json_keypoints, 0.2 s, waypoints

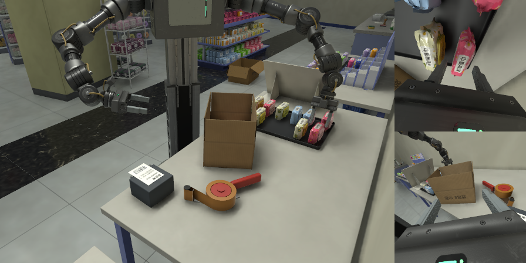R 523 -282 1047, 18 96 -21, 98 -18 0, 99. L 559 525 878, 19 -24 -95, 77 63 0, 60. Base. Camera 1537 -341 1494, -84 23 -49, 26 97 0
{"right": {"points": [501.4, -397.8, 1072.6, 464.4, -271.7, 1047.4, 580.9, -293.2, 1047.3]}, "left": {"points": [535.7, 553.6, 992.5, 589.6, 550.5, 878.1, 527.9, 499.8, 878.3]}, "base": [0.0, 0.0, 0.000]}

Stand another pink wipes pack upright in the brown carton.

{"right": {"points": [502.2, -397.7, 1072.3, 465.2, -271.6, 1047.1, 581.7, -293.1, 1046.9]}, "left": {"points": [536.1, 553.5, 970.3, 588.4, 549.0, 856.0, 530.6, 501.5, 856.0]}, "base": [-0.1, 0.0, 0.000]}
